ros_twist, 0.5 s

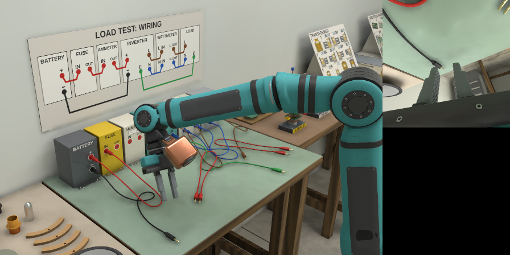R 598 144 80, -42 33 -85, -61 -79 0, 24. Camera 106 1005 742, 40 -82 -42, -90 -44 0

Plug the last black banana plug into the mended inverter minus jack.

twist: {linear: {x: -0.045, y: 0.087, z: -0.030}, angular: {x: 0.01, y: 0.03, z: 0.39}}
gripper: {position: 0.024}
